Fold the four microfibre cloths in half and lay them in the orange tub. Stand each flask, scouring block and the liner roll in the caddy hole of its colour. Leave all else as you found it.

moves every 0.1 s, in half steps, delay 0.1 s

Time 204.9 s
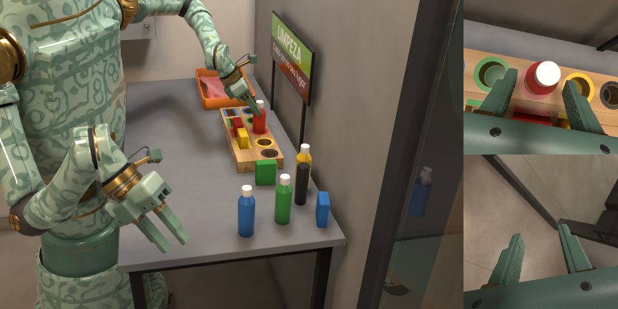C532 R479644396560576477571435473041e402655432 L523666579557582507513500401055e467596637

L462446492
L470462488498500505500
L479478479496502511497
L489488461497502517500
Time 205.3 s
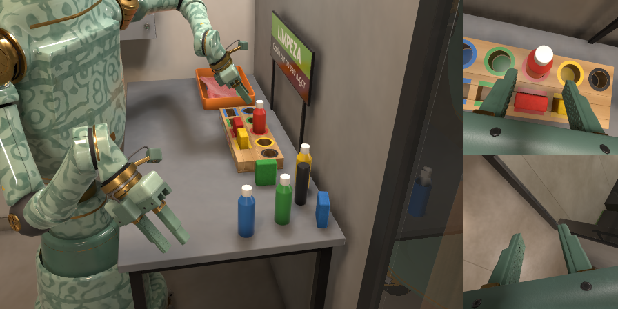C532 R479644396560576477571435473041e402655432 L516656576555584506513499401054e464592639

L497492439498500523500
L505494420497500526500
L511496410496502524496
L513498409498502523500
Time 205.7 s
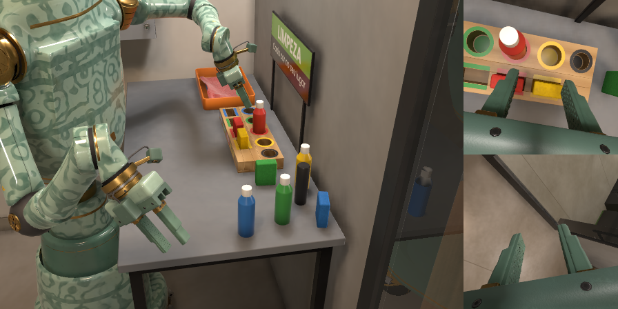C532 R479644396560576477571435473041e402655432 L516654562540592504512499401048e474597631

L514498412498502523500
L514500420497502521500
L515506428496500520500e542504432
L515512432497500517500
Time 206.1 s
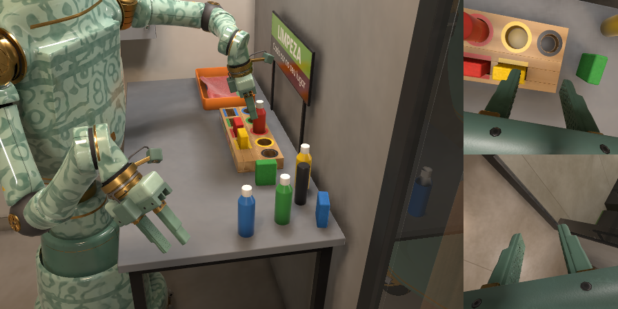C532 R479644396560576477571435473041e402655432 L520655543523597503511500401048e488602614

L518516433496500515497
L520522432497502517500
L521524434497502517500
L521526443496500515500
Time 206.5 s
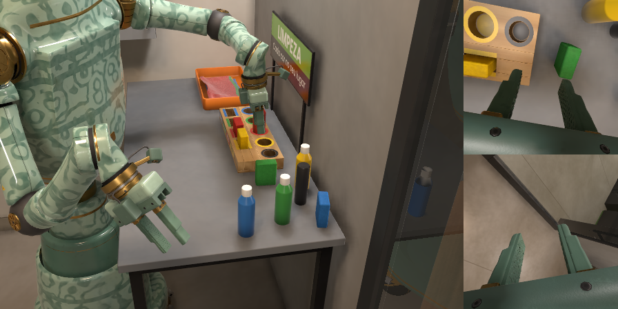C532 R479644396560576477571435473041e402654432 L524659528510600501510500401045e495604598

L519524453496500511500
L513520464497500508500
L509514478498500505500
L504508489499500503500
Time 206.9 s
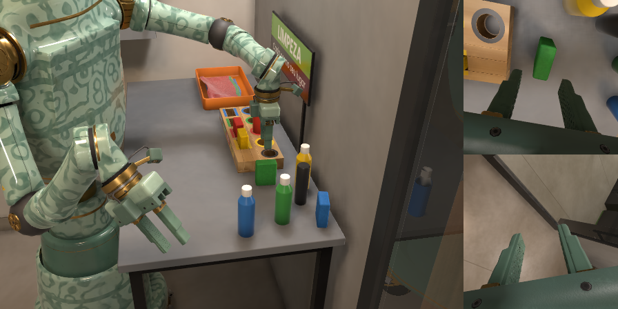C532 R479644396560576477571435473041e402654432 L528664518501600500510500401045e498607585

L501502497
hold
hold
L500506500
L500516500
